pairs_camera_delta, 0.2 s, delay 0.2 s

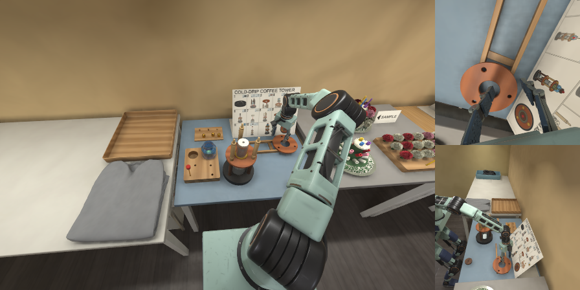R 383 -53 972, 10 57 82, -67 -57 48, 69. Base. Camera 762, 0 -65 -76

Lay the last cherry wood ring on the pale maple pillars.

position x=-2 y=+11 z=+14 rotation rx=+0.1 ry=+0.1 rz=-0.1 | base forward=+0 left=+0 turn_left=+0.0
